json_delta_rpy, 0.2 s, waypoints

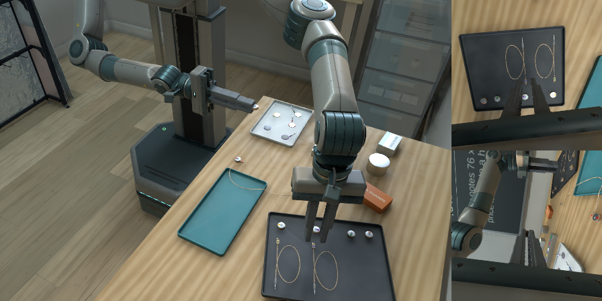R 386 498 144, 0 100 0, 0 0 -100, 7. L 620 770 53, 8 3 -100, 40 -91 1, 20. Camera 1120 831 721, -65 -36 -67, -48 88 0

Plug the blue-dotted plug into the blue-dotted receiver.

{"right": {"position": {"x": -0.6, "y": -0.3, "z": 0.1}, "rotation": {"roll": 0.1, "pitch": 0.1, "yaw": -0.3}, "grip": 0.00}, "left": {"position": {"x": 5.7, "y": 4.5, "z": -18.6}, "rotation": {"roll": 1.0, "pitch": -0.8, "yaw": -3.4}}}
